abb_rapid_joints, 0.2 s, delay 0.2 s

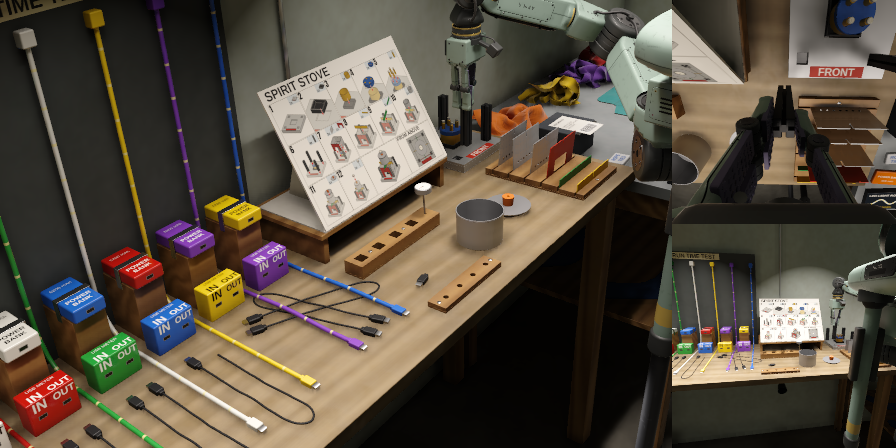R joints 44 109 -67 97 -67 109 -130, 684 69 1053, 0 1 -100, 19 -98 -1, 19. Torso joints 618. Base. Camera -483 1326 1703, 70 -52 -49, -63 -78 -8
MoveAbsJ [43.8,109.3,-67.0,96.6,-66.9,108.8,-130.0], vmax, fine, tool0;
g_MoveTo 19.2;
Set_torso [617.5];
Set_base [0.0,0.0,0.0];

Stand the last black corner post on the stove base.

MoveAbsJ [44.0,108.6,-74.3,91.5,-70.8,103.9,-138.2], vmax, fine, tool0;
g_MoveTo 9.7;
Set_base [0.1,0.0,0.0];
